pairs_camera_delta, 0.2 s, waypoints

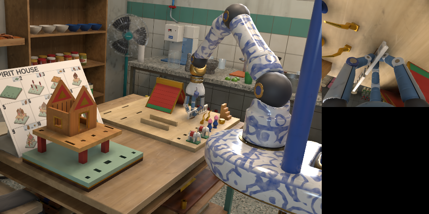R 148 26 1635, -9 95 31, -83 -24 50, 3, tips 0 -10 147, 9 5 146, -7 5 147. Base. Camera 555, 8 -95 -30

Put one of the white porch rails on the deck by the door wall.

position x=+0 y=-15 z=-6 grip=-3 thumb thumb_x=+0 thumb_y=+7 thumb_z=-4 index index_x=-7 index_y=-5 index_z=-4 middle middle_x=+8 middle_y=-6 middle_z=-5 | base forward=+0 left=+0 turn_left=+0.0
